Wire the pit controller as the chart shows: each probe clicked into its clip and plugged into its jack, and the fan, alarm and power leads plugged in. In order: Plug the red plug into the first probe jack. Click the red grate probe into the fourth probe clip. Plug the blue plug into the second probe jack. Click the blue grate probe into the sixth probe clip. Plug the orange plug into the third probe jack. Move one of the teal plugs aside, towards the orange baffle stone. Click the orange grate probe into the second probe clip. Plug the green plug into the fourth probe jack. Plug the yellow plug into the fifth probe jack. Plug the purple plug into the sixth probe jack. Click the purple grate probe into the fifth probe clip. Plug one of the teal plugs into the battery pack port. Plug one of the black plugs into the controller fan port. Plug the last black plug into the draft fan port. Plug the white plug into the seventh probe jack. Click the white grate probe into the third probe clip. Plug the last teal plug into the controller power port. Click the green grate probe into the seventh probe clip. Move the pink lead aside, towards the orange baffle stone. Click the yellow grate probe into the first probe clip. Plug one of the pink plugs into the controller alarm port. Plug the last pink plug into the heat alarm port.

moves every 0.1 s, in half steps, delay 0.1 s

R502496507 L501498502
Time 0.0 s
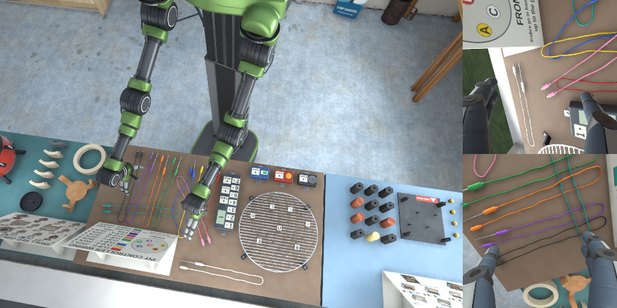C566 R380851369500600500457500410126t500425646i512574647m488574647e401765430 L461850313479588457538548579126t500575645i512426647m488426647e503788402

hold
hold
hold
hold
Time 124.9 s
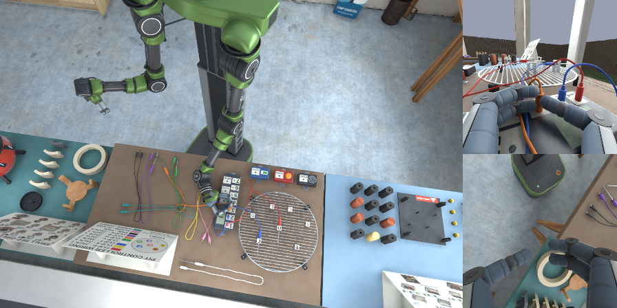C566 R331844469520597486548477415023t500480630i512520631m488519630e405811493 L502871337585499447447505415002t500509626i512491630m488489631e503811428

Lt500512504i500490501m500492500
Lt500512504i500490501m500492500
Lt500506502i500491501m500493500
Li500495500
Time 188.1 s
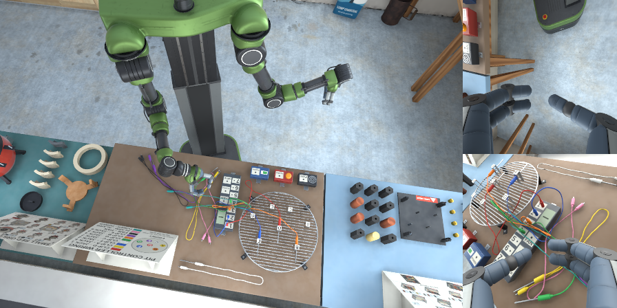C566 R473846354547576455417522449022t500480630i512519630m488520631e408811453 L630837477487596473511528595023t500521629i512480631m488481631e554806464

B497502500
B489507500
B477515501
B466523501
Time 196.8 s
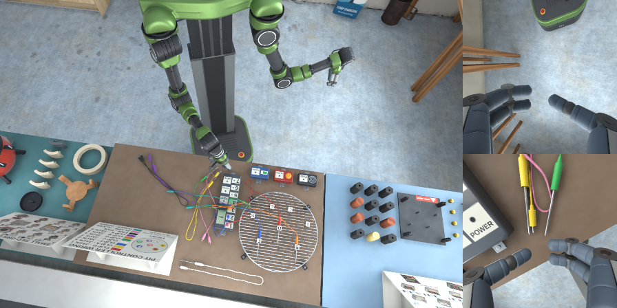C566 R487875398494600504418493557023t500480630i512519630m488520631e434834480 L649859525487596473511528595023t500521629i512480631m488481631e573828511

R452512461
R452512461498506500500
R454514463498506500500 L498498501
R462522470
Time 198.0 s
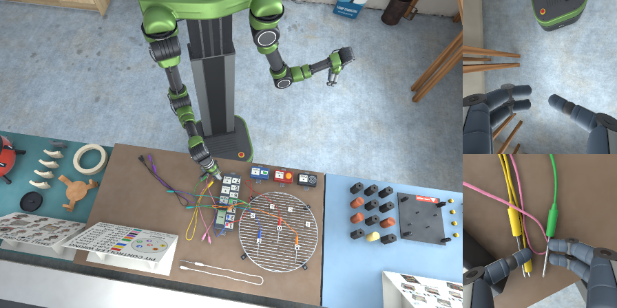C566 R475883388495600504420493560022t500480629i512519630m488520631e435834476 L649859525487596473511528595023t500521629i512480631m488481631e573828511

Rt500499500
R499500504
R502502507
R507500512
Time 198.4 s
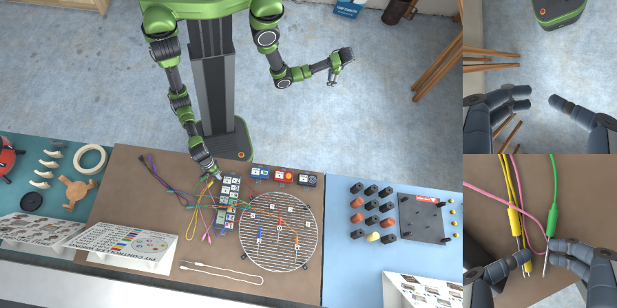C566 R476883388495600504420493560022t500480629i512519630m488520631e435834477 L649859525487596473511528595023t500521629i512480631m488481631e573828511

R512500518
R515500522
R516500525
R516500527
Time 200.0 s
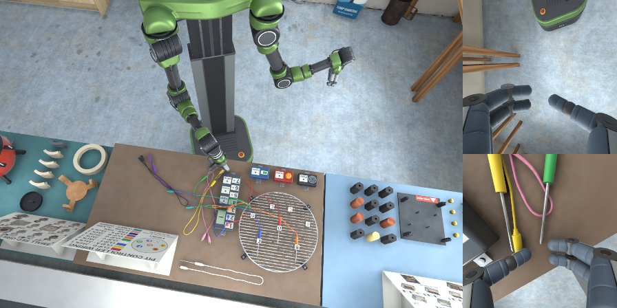C566 R486883401494600504420493560023t500479629i512519630m488520631e432835484 L649859525487596473511528595023t500521629i512480631m488481631e573828511

R510466501
R519464499
R523466498
R523468498
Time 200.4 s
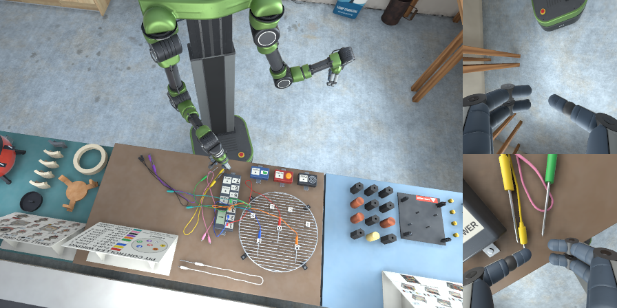C566 R487879401495600504420493560023t500479629i512519630m488520631e433835483 L649859525487596473511528595023t500521629i512480631m488481631e573828511

R521472497
R515480498
hold
hold
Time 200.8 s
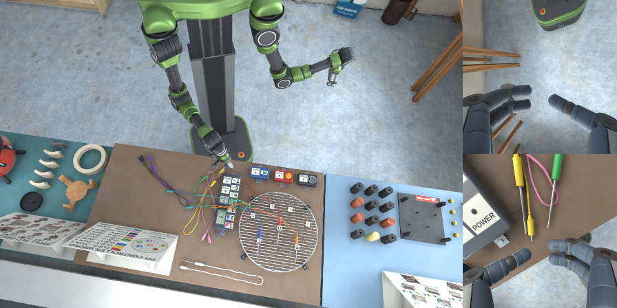C566 R491874400494600504420493560023t500479629i512519630m488520631e434834480 L649859525487596473511528595023t500521629i512480631m488481631e573828511

R500498502
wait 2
R492502498500502500500t500491500i500509500m500508500
R485504494t500488500i500512500m500512500
R474508489t500489500
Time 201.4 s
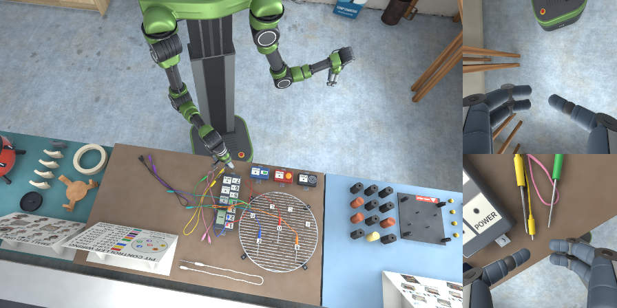C566 R491874400494600504421493560030t500476630i512523630m488523631e435834480 L649859525487596473511528595023t500521629i512480631m488481631e573828511

R467508485500502500500
R461510482500504500500
R459510481500504500500
R459512481500504500500
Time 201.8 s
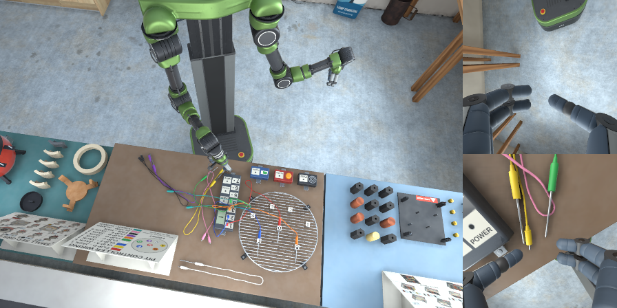C566 R486875397494600504422493562047t500467630i512531630m488531631e434834480 L649859525487596473511528595023t500521629i512480631m488481631e573828511

R463512484
R470510488500502500500
R478506490
R485502494
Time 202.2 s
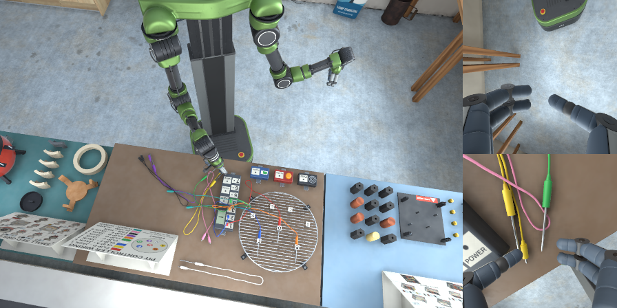C566 R481877395495600505423493563047t500467630i512531630m488532631e434834480 L649859525487596473511528595023t500521629i512480631m488481631e573828511

hold
hold
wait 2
R498504501497500497500
R497510503494500492500
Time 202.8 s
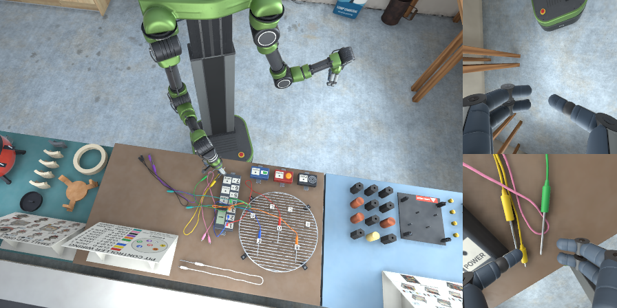C566 R480878394494600505423493563047t500467630i512531630m488532631e434834480 L649859525487596473511528595023t500521629i512480631m488481631e573828511

R497518503491500487500
R497524505487500484500
R495526503489500487500
R495526503490502491500
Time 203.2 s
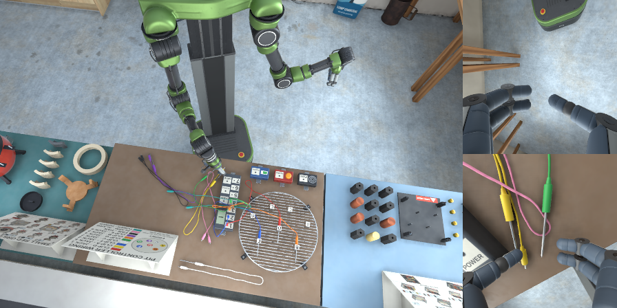C566 R480880394500600501422499563047t500467630i512531630m488532631e432835483 L649859525487596473511528595023t500521629i512480631m488481631e573828511

R496520501
R498516501497500497500
hold
hold
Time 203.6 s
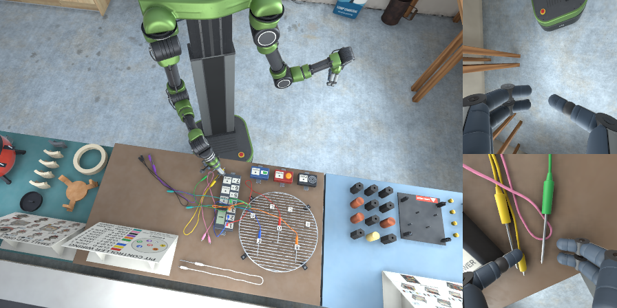C566 R480883394504600496423505563047t500467629i512531630m488532631e431834487 L649859525487596473511528595023t500521629i512480631m488481631e573828511

hold
hold
hold
R500500506
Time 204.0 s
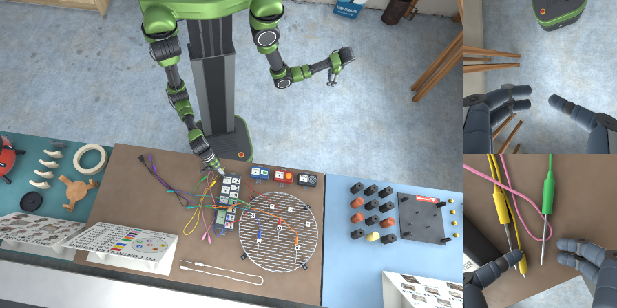C566 R480884394504600496423506563047t500467629i512531630m488532631e431834487 L649859525487596473511528595023t500521629i512480631m488481631e573828511

R503502511
R506502516
R509500521
R511500523
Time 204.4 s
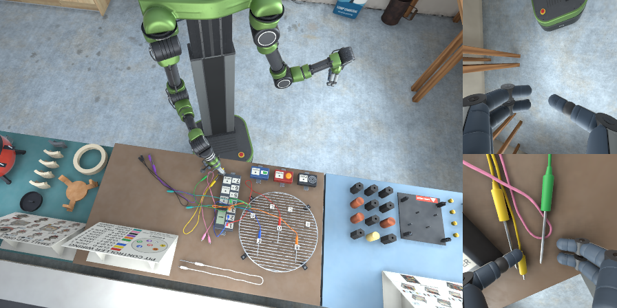C566 R480884395504600496423505563047t500467629i512531630m488532631e430834488 L649859525487596473511528595023t500521629i512480631m488481631e573828511

R512500526
R514500526
R514500526
R512498524
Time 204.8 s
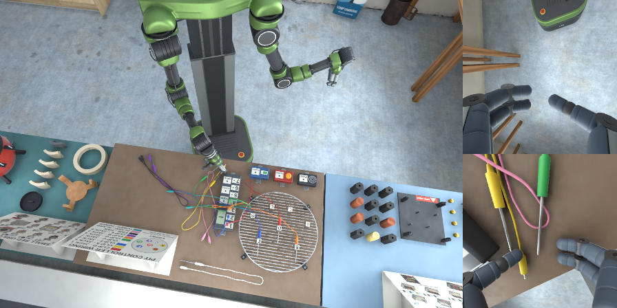C566 R483884399504600496423506563047t500467629i512531630m488532631e429834490 L649859525487596473511528595023t500521629i512480631m488481631e573828511

R511498523
R510500519
R506500516
R504500509
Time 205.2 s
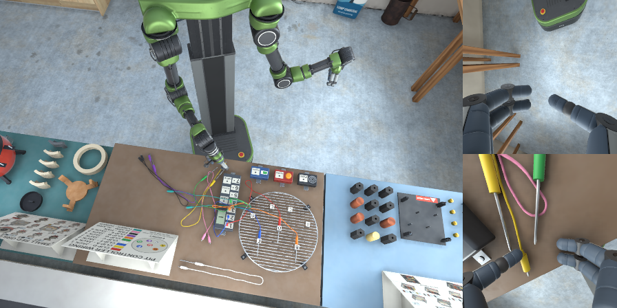C566 R485884403504600496423505563047t500467629i512531630m488532631e428834492 L649859525487596473511528595023t500521629i512480631m488481631e573828511

hold
hold
hold
hold
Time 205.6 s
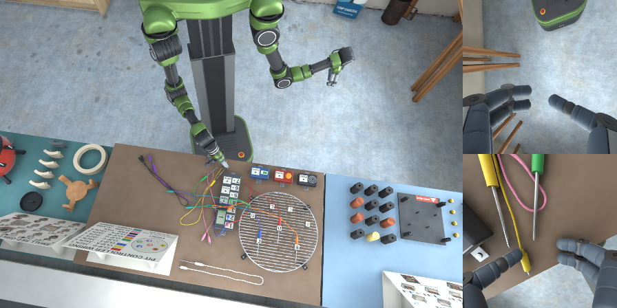C566 R485884404504600496423506563047t500467629i512531630m488532631e427834492 L649859525487596473511528595023t500521629i512480631m488481631e573828511

hold
R498492501i500492500m500491500
R500484502i500488500m500488500
R507476498503496503500t500501500i500498500m500498500
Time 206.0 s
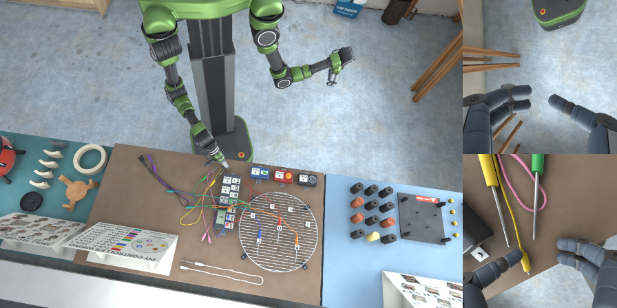C566 R485884404504600496423505563046t500467629i512530630m488530631e427834492 L649859525487596473511528595023t500521629i512480631m488481631e573828511

R518470494506492508500t500507498i500499499m500499499
R527470492509486513500t500503500i500497500m500496500
R531474491511484515500t500510500m500495500
R527482492511486513500t500504501m500495500
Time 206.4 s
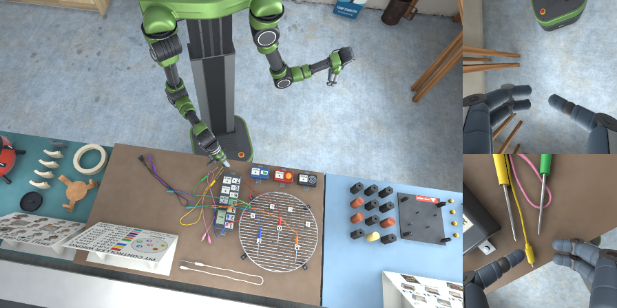C566 R488880403501600499420501560036t500471628i512525630m488524630e429834488 L649859525487596473511528595023t500521629i512480631m488481631e573828511

R520486493508490508500t500504500i500497500
R511492497505494505500t500502500i500499500m500499500
Rt500506498i500496499m500496499
Rt500503500i500499500m500499500
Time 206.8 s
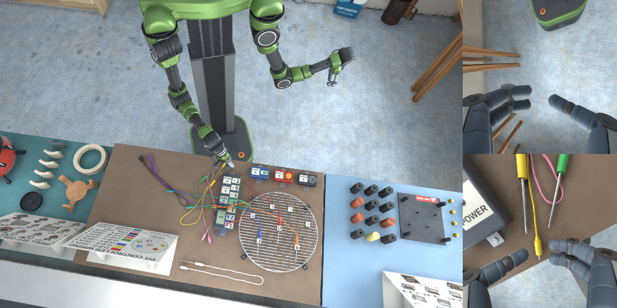C566 R492878402495600504417493555027t500476629i512520630m488520631e434834481 L649859525487596473511528595023t500521629i512480631m488481631e573828511

R500498502t500503499i500497499m500497499
Rt500500501i500501500m500501500
Ri500501501
Ri500501501
R498500501
R498506501
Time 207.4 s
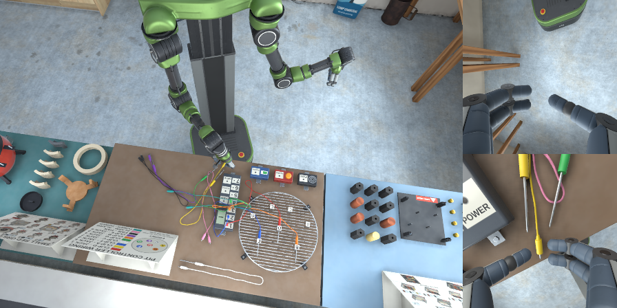C566 R492878402494600504416493554022t500479629i512519631m488519630e434834481 L649859525487596473511528595023t500521629i512480631m488481631e573828511

R496514501500498498500
R496524501
R498532500
R498534501
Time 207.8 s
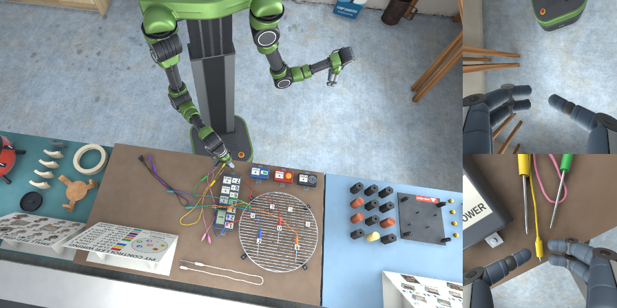C566 R492880402494600504416493554022t500479629i512519631m488519630e434834481 L649859525487596473511528595023t500521629i512480631m488481631e573828511

R498532501
R498526501
R497522503
hold
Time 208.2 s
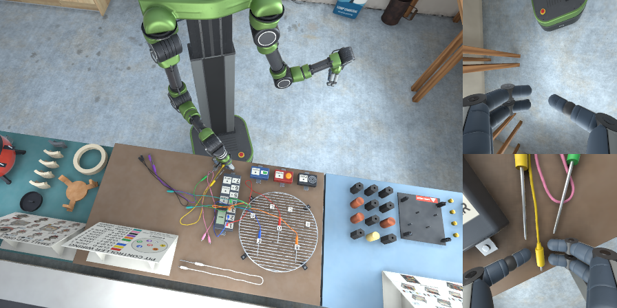C566 R492885402495600504416493554022t500480629i512519631m488519630e434834481 L649859525487596473511528595023t500521629i512480631m488481631e573828511

hold
R495510503t500499502
hold
Rt500498503
hold
Rt500502502i500495500m500496500
R495512505t500503502
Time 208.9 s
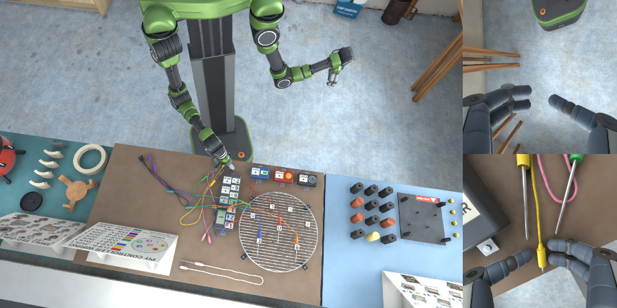C566 R492885401495600503416494554020t500481628i512519631m488519630e433834482 L649859525487595473511528595023t500521629i512480631m488481631e573828511

R493514504i500495500m500496501
Rt500503502i500495500m500496501
R492514506t500503502i500495500m500495500
Ri500495500m500495500
